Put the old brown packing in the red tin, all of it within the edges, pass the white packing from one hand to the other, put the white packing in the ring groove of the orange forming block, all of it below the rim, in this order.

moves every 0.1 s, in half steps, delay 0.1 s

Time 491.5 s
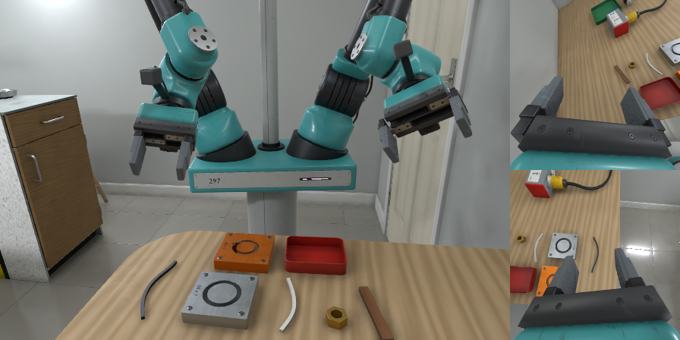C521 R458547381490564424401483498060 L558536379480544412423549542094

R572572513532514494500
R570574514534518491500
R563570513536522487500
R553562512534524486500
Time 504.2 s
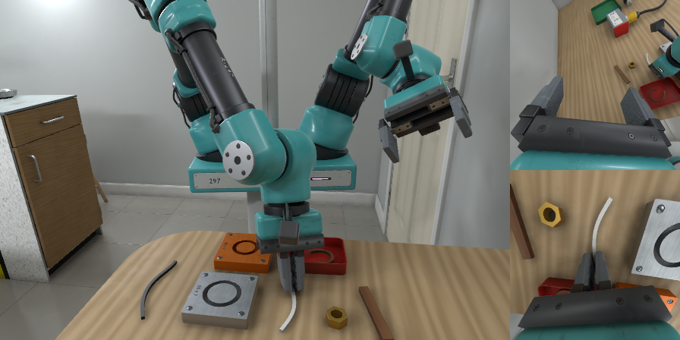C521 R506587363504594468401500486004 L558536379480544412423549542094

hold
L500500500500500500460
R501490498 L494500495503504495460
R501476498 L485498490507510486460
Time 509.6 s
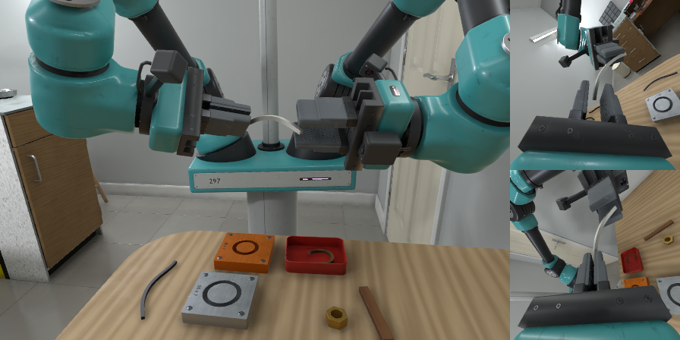C521 R491523364594525523498570429004 L508520352400493500494590542022

L499502502
hold
hold
hold
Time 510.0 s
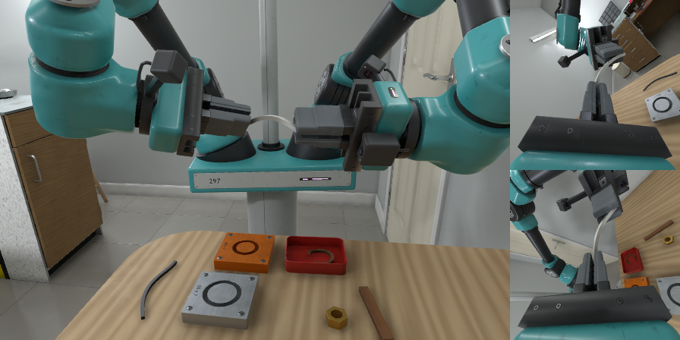C521 R491523364594525523498570429004 L507520353400493500494590542003

hold
L498498499500498500500
R500500500496502498500 L496492500502496505500
R498500499493506496500 L491484504502494513500
R498498499491510495500 L487474507504492518500
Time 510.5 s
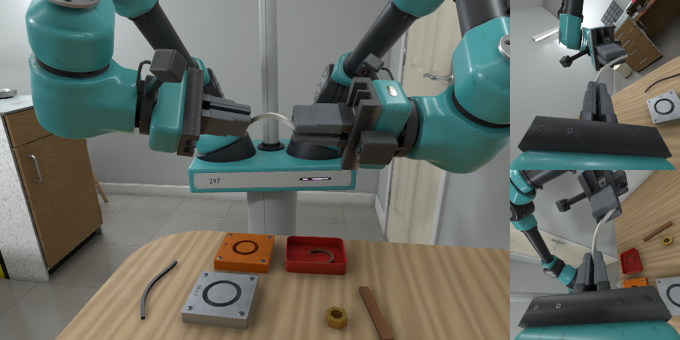C521 R491523364595525521498569427004 L507519353400490498490590543003

R498498499489512494500 L485470508507490522500
R497498501488514493500 L486474509511486526500
R497500501489514492500 L490480511515486528500
R499498502488514493500 L498488508517486527500
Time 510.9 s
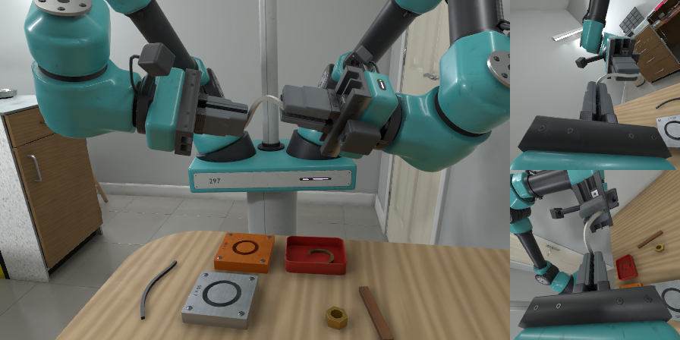C521 R490522364597522510494562422004 L504513355404474488472584547003

R498500499488514493500 L503496504520488526500
R497498501488514493500 L504502500521490525500
R497500501488514493500 L504506497524494524500
R497498501488514493500 L504504497524500524500
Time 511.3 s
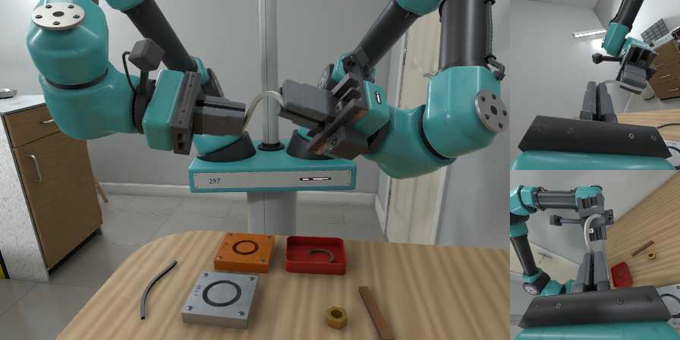C521 R490522364599517498489555417004 L504512355412459475453569555003

R497500501489512494500 L502502496524504524500
R497500501489512494500 L499500497522506523500
R497500501489512494500 L497502496523506525500
R497500501489510494500 L495502497523508525500
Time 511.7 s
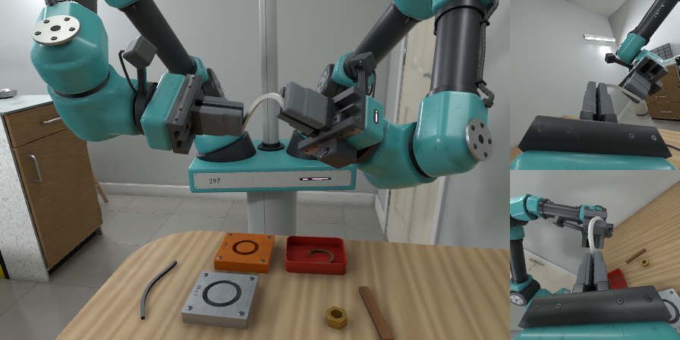C521 R490522364598512487483548414004 L504513355419450470445548568003

R498500499491510495500 L495500497524508524500
R499500502492512494500 L494498499525508522500
R499498502490512493500 L494498499525508522500
R499500502489512494500 L493500501525508522500
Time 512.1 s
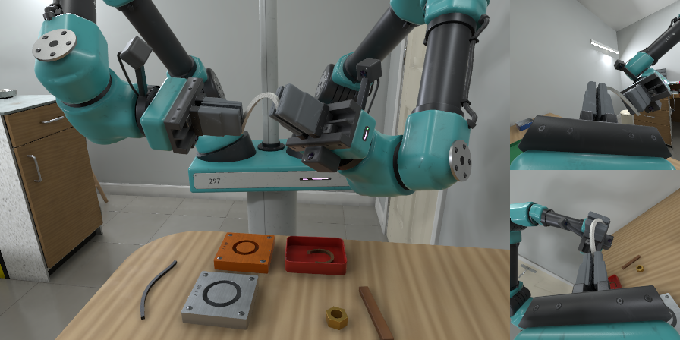C521 R489522365597506478478543413004 L503513354426442465443525578003

R497500501489512494500 L495500502526508520500
R496500503489510494500 L493500501526508518500
R497500501489510494500 L492500503526508518500
R499500502489512494500 L492502503526508518500
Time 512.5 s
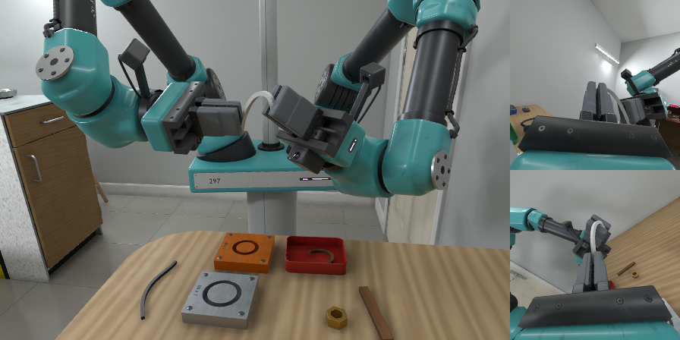C521 R489522365595500470472537411004 L501513354433439457446500584003

R499500502489512494500 L494502503527508517500
R499500502489510494500 L495502502529508518500
R499500502489510494500 L494502503530508516500
R499500502490512493500 L492504503528508515500
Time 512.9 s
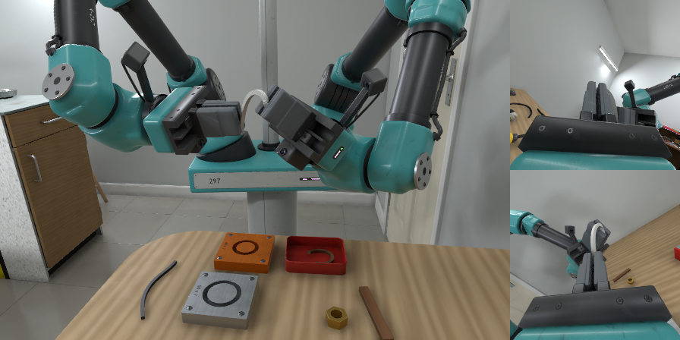C521 R489522365592493462466531411004 L500513355438441448453475585003

R499500502490512493500 L493504505529508513500
R497500501489512494500 L493506505531508514500
R497500501489512494500 L493506505530508511500
R499502502489512494500 L493510505530508511500
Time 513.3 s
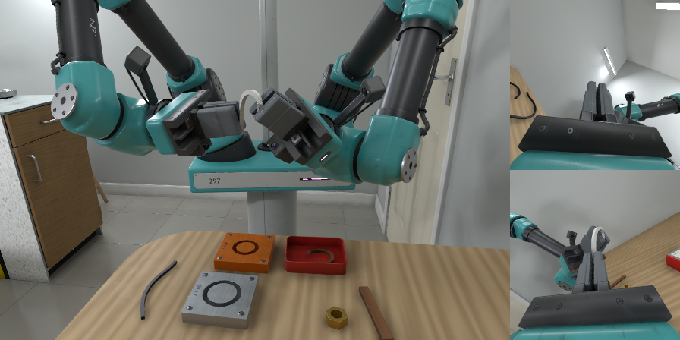C521 R489521365588486455459525412004 L498514356440448440462452579003

R499500502489512494500 L495514506531508510500
R499500502491510495500 L496514507526506507500
R499500502493508496500 L497510505518504505500
L498506504510502503500
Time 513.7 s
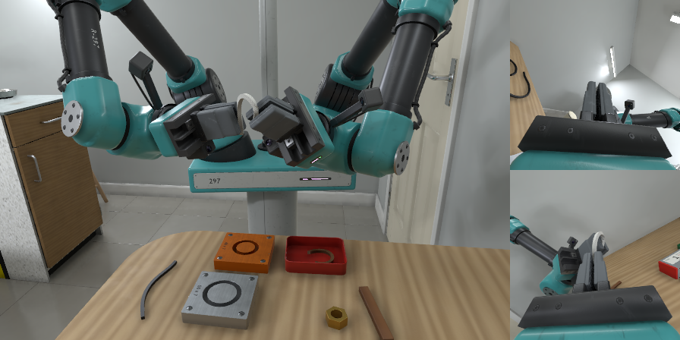C521 R488521366583479449453521414004 L497517357440457433470435570003

hold
hold
hold
R500500500498500499500 L499500497487506500500
R500500500496502498500 L499500497473512499500
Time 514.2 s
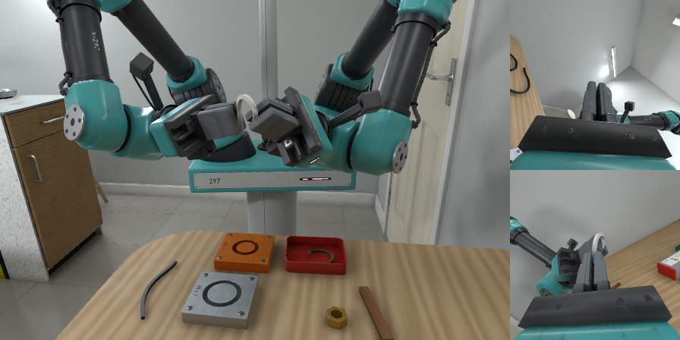C521 R488521366583478448452520415004 L497517357440458432471433568003

R500502500496504498500 L500504500471512499500
R499500502495506497500 L500508504478510500500
R499500502496506495500 L499514506491504500500
R500500500496504495500 L497518505504496500500
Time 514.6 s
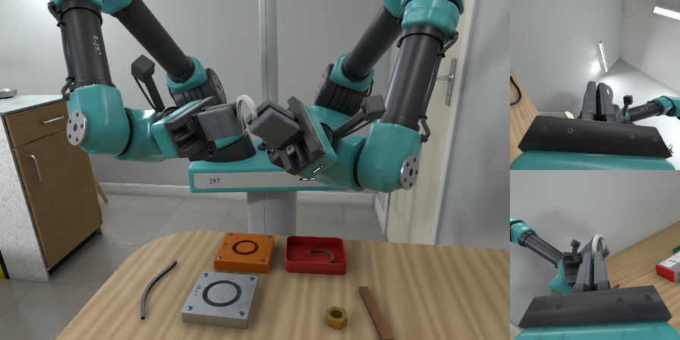C521 R488521366581475447450518415004 L497518358434447446476446581003

R500500500496504498500 L497518505513492500500
R500500500496504498500 L498520508518490500500
R499500502496506498500 L498520508522488500500
R500502500496506498500 L498522508525488500500
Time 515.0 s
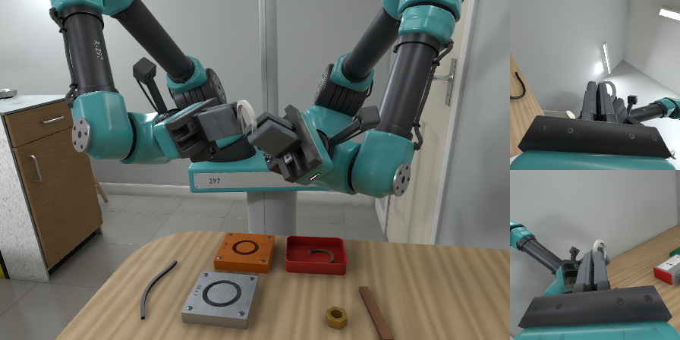C521 R488521366578472445447517417004 L497522359437452439473440576003

R500500500495504497500 L500522509528488499500
R500500500495504497500 L500522509530488498500
R499500502495506497500 L498520508533490497500
R499500502495506497500 L498520508534490495500
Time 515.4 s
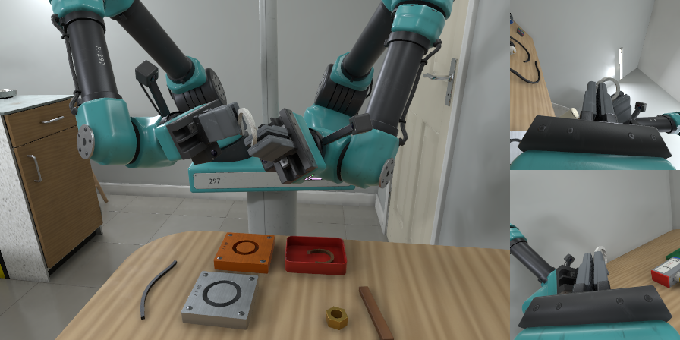C521 R488522366576468443445515418004 L496527360443466425466427559003

R499500502493508496500 L502518510536492496500
R499500502491510495500 L502514510538496497500
R499500502489512494500 L502508510535500498500
R500502500488512493500 L502502510530504500500
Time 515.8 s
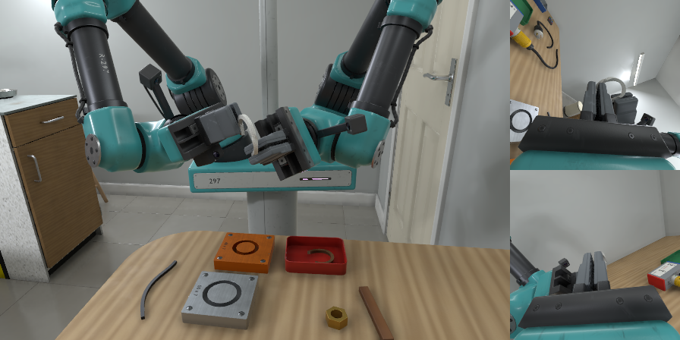C521 R488521367571463440440512421004 L496531362447489416462415536003

R500502500490510493500 L503498508521506500500
R499500502494508495514 L502498505514504498500
R499500502496504498500 L501498503509502500500
hold
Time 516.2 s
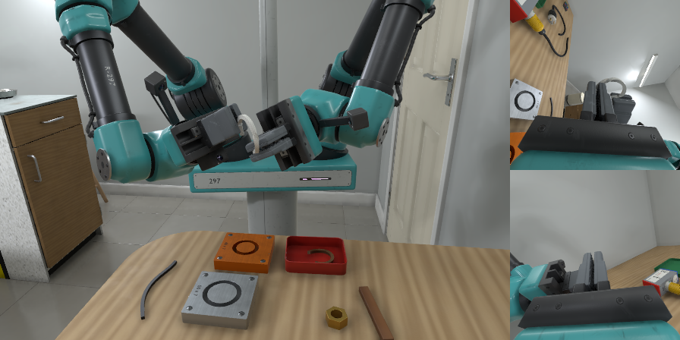C521 R488522367565456438435510425007 L497531364444503417462410522003

hold
hold
hold
R494504508
R484510517
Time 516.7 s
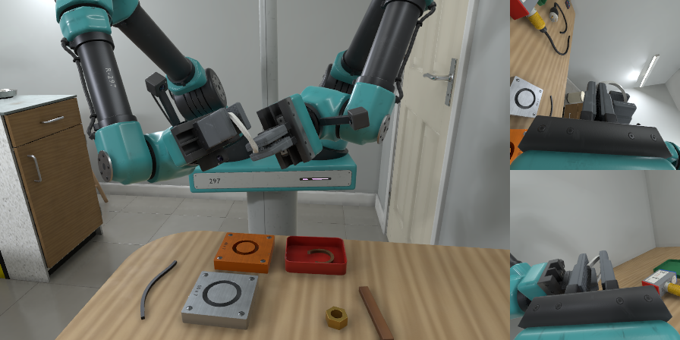C521 R488522367564455438434509425018 L497531364444504417462410521003

R470520527
R463528537501498503500
R464536547501492516500
R472542553504486531500 L499504502498504499500
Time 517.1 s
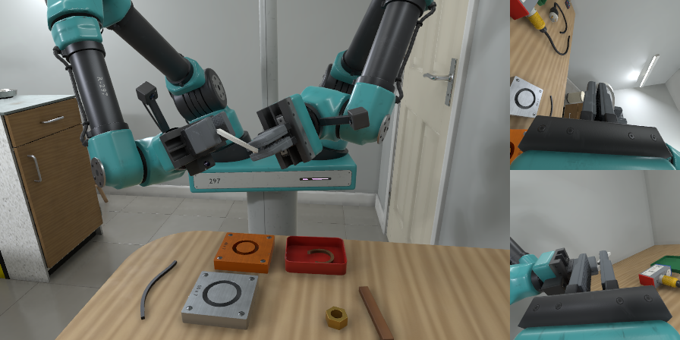C521 R481527374566457438435508425018 L497531364444504417462410521003

R481550562506482537500 L488518510495518493500
R491556572508478536500 L478532520491532486500
R502560578510476532500 L474538525489538483500
R510562580511476531500 L476536524488538480500
